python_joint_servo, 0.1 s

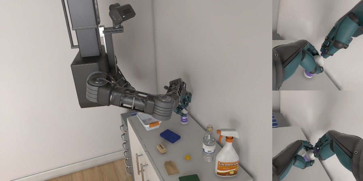R joints 77 24 -94 97 57 -51 35, 529 53 134, 0 -2 -100, 68 73 -1, 4, tips 14 36 124, 25 57 126, 6 55 125, -10 43 56. L joints 18 15 -61 100 -45 -89 157, 533 57 80, 86 -23 -46, -26 -97 0, 37, tips 15 -18 124, 21 -69 125, 5 -72 124, -13 -71 121. Torso joints 460. Base. Camera 231 -1313 955, 0 90 -44, 100 -4 -9
right.servo_j([1.347, 0.426, -1.636, 1.685, 0.991, -0.892, 0.605])
right.gripper.move(0.004)
right.move_thumb(0.014, 0.036, 0.124)
right.move_index(0.025, 0.057, 0.126)
right.move_middle(0.006, 0.055, 0.125)
right.move_ring(-0.010, 0.043, 0.056)
left.servo_j([0.311, 0.265, -1.060, 1.742, -0.792, -1.546, 2.737])
left.gripper.move(0.037)
left.move_thumb(0.015, -0.018, 0.124)
left.move_index(0.021, -0.069, 0.125)
left.move_middle(0.005, -0.072, 0.124)
left.move_ring(-0.013, -0.071, 0.121)
torso.move(0.460)
base.move(0.000, 0.000, 0.000)

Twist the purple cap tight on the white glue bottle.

right.servo_j([1.303, 0.369, -1.609, 1.723, 0.736, -1.140, 1.092])
right.gripper.move(0.000)
right.move_thumb(0.017, 0.051, 0.119)
right.move_index(0.022, 0.046, 0.122)
right.move_middle(0.006, 0.051, 0.123)
right.move_ring(-0.010, 0.042, 0.056)
left.servo_j([0.310, 0.265, -1.060, 1.743, -0.793, -1.547, 2.737])
left.gripper.move(0.022)
left.move_thumb(0.016, -0.031, 0.122)
left.move_index(0.021, -0.061, 0.124)
left.move_middle(0.005, -0.066, 0.123)
left.move_ring(-0.012, -0.070, 0.121)
